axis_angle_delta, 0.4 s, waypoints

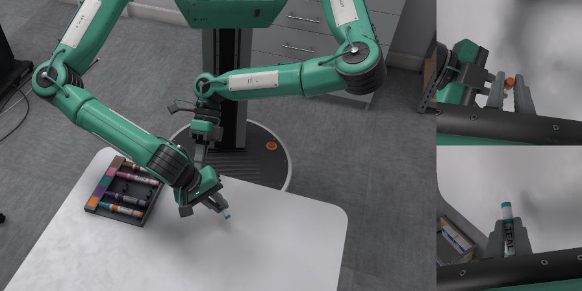R 600 -40 77, -2 57 -82, 20 -80 -56, 13. L 517 -93 125, 72 -16 -67, -63 25 -74, 14. Base. Camera 1247 -63 1026, -67 2 -74, 2 100 0

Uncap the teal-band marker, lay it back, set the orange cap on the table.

right position: 0.0 0.0 0.0; gripper: 0.0
left position: -0.5 -0.3 0.3; rotation: -0.78 0.50 -0.37 0.1; gripper: 0.0
base: 0.0 0.0 0.0
